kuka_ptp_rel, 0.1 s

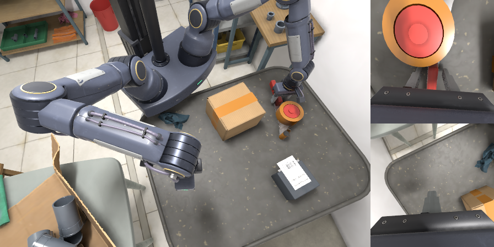R joints 49 36 70 91 -53 87 -22, 469 -290 282, 0 0 -100, -76 65 0, 0. L joints 1 51 -21 94 -7 32 134, 489 305 31, 0 0 -100, -61 -79 0, 48. Torso joints 488. Base. Camera 557 -334 867, -33 24 -91, 68 73 -5

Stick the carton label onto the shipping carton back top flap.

R: PTP_REL {A1 -0.03, A2 0.03, A3 -0.02, A4 -0.06, A5 -0.01, A6 0.03, A7 -0.03}
L: PTP_REL {A1 -1.25, A2 -3.16, A3 -0.10, A4 0.23, A5 -0.69, A6 3.14, A7 0.59}
